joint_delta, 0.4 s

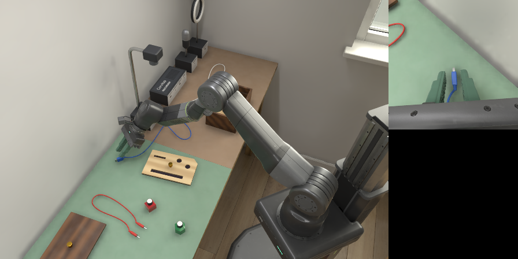R joints 60 67 62 -123 -47 -104, 571 -540 53, 67 6 -74, 9 -100 0, 24. Torso joints 450. Base. Camera 629 373 1133, -26 -62 -74, -92 39 0

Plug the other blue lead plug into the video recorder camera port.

R493491525522531463497
